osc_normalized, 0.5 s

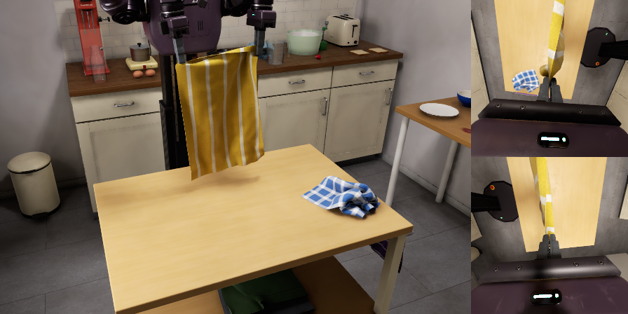R 530 -143 1289, 8 9 -99, 100 0 8, 2. L 533 106 1291, 9 -9 -99, -100 0 -9, 3. Base. Camera 1693 -447 1597, -82 34 -47, 38 93 0

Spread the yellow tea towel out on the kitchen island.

[-0.004, 0.003, 0.002, 0.000, 0.000, 0.000, 1.00, -0.003, 0.004, 0.001, 0.000, 0.000, 0.000, 0.91, 0.001, -0.002, -0.001]
